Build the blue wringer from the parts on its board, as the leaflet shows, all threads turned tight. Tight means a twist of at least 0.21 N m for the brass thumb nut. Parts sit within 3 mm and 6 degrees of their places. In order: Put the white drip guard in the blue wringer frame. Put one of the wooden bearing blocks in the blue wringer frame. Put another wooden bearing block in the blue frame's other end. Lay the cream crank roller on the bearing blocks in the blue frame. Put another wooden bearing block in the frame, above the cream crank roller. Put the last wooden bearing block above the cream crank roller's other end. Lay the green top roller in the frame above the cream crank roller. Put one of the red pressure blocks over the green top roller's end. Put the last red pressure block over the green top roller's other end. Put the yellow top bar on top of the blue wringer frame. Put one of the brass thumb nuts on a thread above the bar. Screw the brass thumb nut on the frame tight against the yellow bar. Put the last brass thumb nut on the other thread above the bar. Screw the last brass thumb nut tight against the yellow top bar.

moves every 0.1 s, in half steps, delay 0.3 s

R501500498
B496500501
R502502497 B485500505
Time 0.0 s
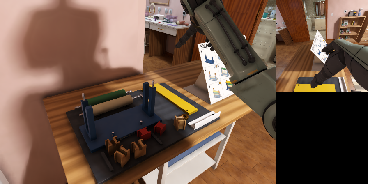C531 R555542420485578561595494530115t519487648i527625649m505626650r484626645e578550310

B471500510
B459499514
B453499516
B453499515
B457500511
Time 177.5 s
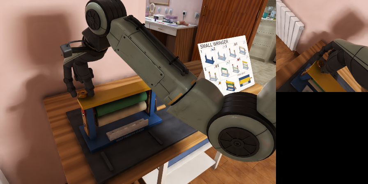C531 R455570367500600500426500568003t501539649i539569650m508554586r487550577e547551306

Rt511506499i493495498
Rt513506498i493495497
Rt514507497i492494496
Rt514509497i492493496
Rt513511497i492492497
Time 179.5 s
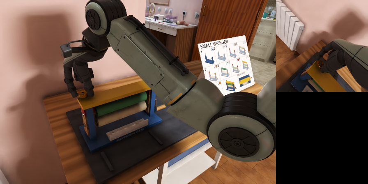C531 R455570367500600500426500568001t502540649i537567650m508554586r487550577e547551306

Rt513506498i493496497
Rt513507498i492495497
Rt514508497i492494497
Rt513510497i492492497
R501500496t512511497i494491497
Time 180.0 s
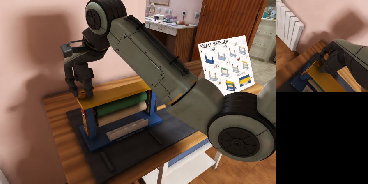C531 R455570367500600500426500568008t508536649i532571650m508554586r487550577e547551306

Rt510512497
Rt504499500i498503500
Rt502496499i499506500
R501500496t500495500
Rt494497500i506503500
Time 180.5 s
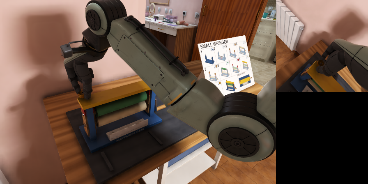C531 R455570368500600500426500568013t519533649i521575651m508554586r487550577e547551306

Rt485502500i513498500
Rt481508500i518493500
Rt484511500i514490500
Rt494511500i506490499
Rt504512499i497489498
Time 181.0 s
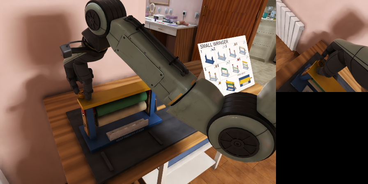C531 R455570367500600500426500568019t515528649i526580651m508554586r487550577e547551306

Rt510512499i493488497
Rt511508500i494492498
Rt510506500i495494498
Rt511506499i495495497
Rt512506498i494495497
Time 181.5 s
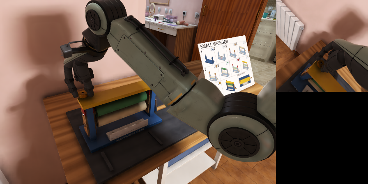C531 R455570367500600500426500568000t502541649i537567650m508554586r487550577e547551306

Rt514507498i493495497
Rt514507497i492494497
Rt514509497i492493497
Rt513510497i493492497
Rt511512497
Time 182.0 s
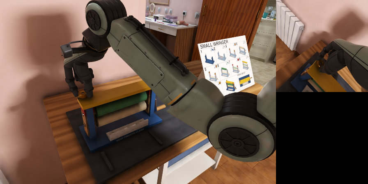C531 R455570367500600500426500568007t508536649i532571650m508554586r487550577e547551306

Rt506500500i497502500
Rt504497500i499505500
Rt502495500i499506500
Rt497496500i503504500
Rt487500500i510500500
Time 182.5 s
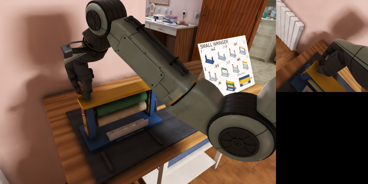C531 R455570368500600500426500568014t520532649i521577650m508554586r487550577e547551306

Rt481506500i516494500
Rt482510500i517491500
Rt490511500i509490500
Rt501511500i501490499
Rt508512499i494488497
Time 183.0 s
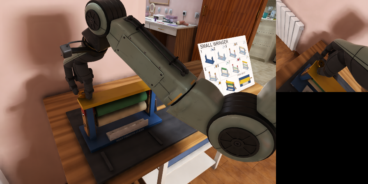C531 R455570367500600500426500568018t510529649i530580650m508554586r487550577e547551306

Rt510512499i493489497
Rt511507499i495494498
Rt511506499i495495498
Rt512505499i494495498
Rt513506498i493495497
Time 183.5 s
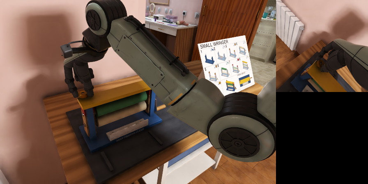C531 R455570367500600500426500568001t503541649i537567650m508554586r487550577e547551306

Rt513507498i492495497
Rt514509498i492494497
Rt514510497i493492497
Rt512511497i495491497
hold
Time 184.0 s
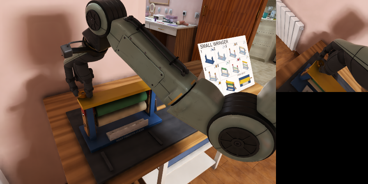C531 R455570367500600500426500568009t509535649i530572650m508554586r487550577e547551306

Rt504498499i498503500
Rt503496499i499506500
Rt500496500i500506500
Rt491498500i507502500
Rt483503500i514497500
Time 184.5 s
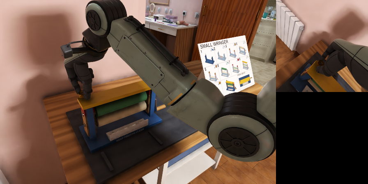C531 R455570367500600500426500568015t521531649i521577650m508554586r487550577e547551306

Rt481509500i518492500
Rt487510500i513490500
Rt497511500i504490499
Rt506512500i496489498
Rt509512499i492488497
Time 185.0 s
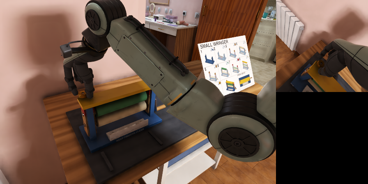C531 R455570367500600500426500568012t503533649i537576651m508554586r487550577e547551306

Rt510507500i494493498
Rt510506500
Rt512506499i495495497
Rt513506498i494495497
Rt513507498i492495497
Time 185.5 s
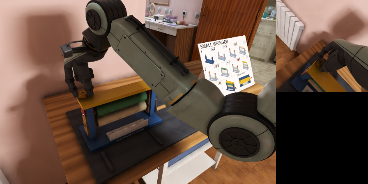C531 R455570367500600500426500568002t503540649i536568650m508554586r487550577e547551306

Rt514508497i492494497
Rt513509497i492493497
Rt513511497i494491497
Rt511512497
Rt505499500i497502500
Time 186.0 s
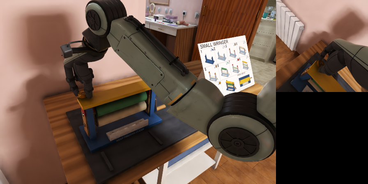C531 R455570367500600500426500568010t511534649i528573650m508554586r487550577e547551306

Rt503496500i499505500
Rt501495500i499505500
Rt495497500i504503500
Rt486501500i512499500
Rt481507500i518494500
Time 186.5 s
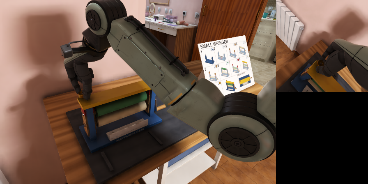C531 R455570367500600500426500568015t521531649i520578651m508554586r487550577e547551306

Rt483510500i516491500
Rt492511499i507490499
Rt502512499i498489498
Rt509512499i493488497
Rt511507500
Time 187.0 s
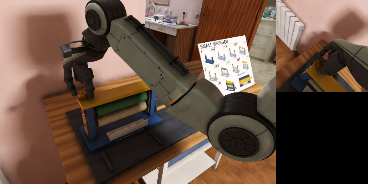C531 R455570367500600500426500568012t503533650i538576651m508554586r487550577e547551306

Rt511506500i496494498
Rt511506500i495495498
Rt512506499i494495498
Rt513506498i492495497
Rt514507498i492495497
